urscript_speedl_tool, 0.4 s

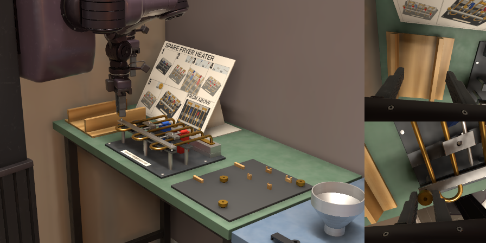R -201 586 1779, 0 100 0, 38 0 -93, 24. L -202 510 2027, 0 100 0, 60 0 -80, 70. Base. Camera 702, 0 33 94, 100 0 0

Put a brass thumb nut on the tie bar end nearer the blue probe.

speedl(in_tool([-0.003, 0.001, 0.025, 0.00, 0.00, 0.00]), a=5) # right
rq_move(255) # right
speedl(in_tool([0.000, 0.000, 0.000, 0.00, 0.00, 0.00]), a=5) # left
rq_move(94) # left
set_base([0.000, 0.000, 0.000])
